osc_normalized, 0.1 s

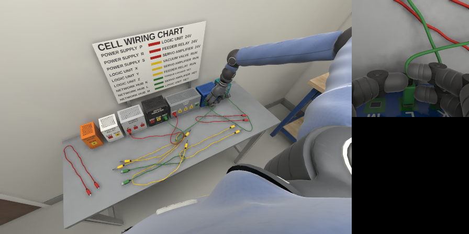R 668 -598 45, 5 16 -99, -3 99 16, 2, tips 0 -14 157, 15 4 159, -15 15 158. Base. Head -26 52. Camera 124 -43 828, 56 -27 -79, -44 -90 0

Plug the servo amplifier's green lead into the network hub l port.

[0.013, 0.001, 0.001, 0.000, 0.000, 0.000, 1.00, 0.000, 0.007, 0.001, 0.000, 0.000, 0.000, 0.000, 0.000, 0.000, 0.000, 0.000, 0.000, 0.000, 0.000]
